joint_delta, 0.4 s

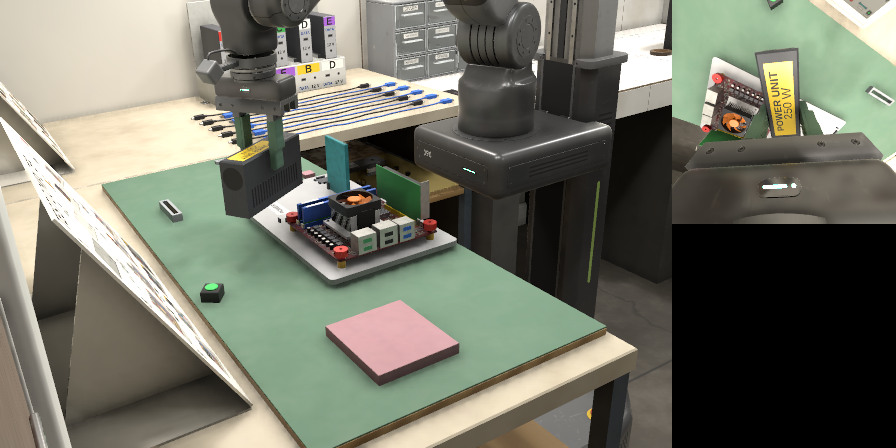R joints -17 42 79 0 59 -15, 594 93 163, 0 0 -100, 53 -85 0, 40. Torso joints 483. Base. Camera 966 997 483, -43 -80 -41, -87 50 -6

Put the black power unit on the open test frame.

R527478536500488788460 B500500500
